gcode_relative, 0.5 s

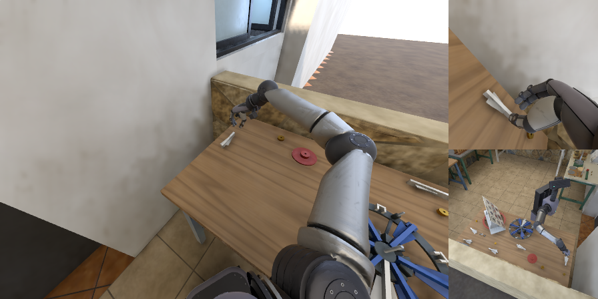R 589 -324 136, 2 0 -100, 87 48 1, 16, tips 13 25 104, 20 54 105, 5 54 105, -8 34 55. Base. Head -26 46. Camera 126 -37 536, 63 -30 -72, -43 -90 0

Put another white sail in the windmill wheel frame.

G91 G1 X-0.4 Y0.0 Z0.3 A0.0 B0.0 C0.0 S16.2
M100 (base) 21.2 2.2 0.0
